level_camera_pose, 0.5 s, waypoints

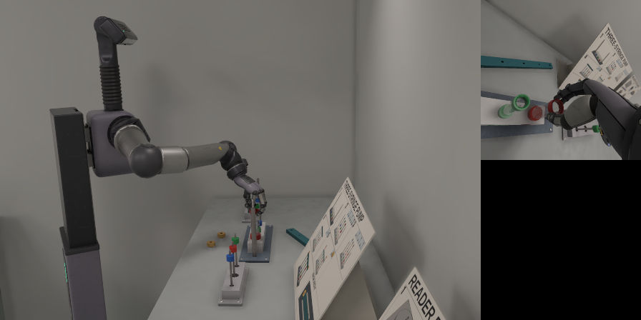R 25 471 1434, 0 100 2, 77 2 -64, 23, tips 12 21 104, 20 57 105, 5 58 105, -8 34 48. Base. Camera 604, -1 21 98, 100 4 0
R506618608500600502577502436023t500500500i500500500m500500500r500500500 B500500500

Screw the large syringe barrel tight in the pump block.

R506618608499600500571501430030t500497500i500503500m500503500r500499501
